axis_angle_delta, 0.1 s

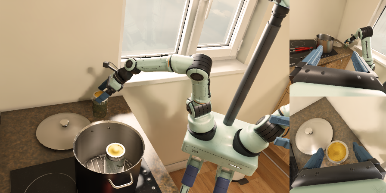R 143 -633 119, 25 -59 -76, -92 -39 0, 93. L 282 88 329, 12 -99 -7, -99 -12 7, 94. Camera 1008 -166 811, -79 -22 -57, -36 92 13

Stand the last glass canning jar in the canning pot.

right position: 0.1 -0.2 -0.6
left position: 0.0 0.0 0.0
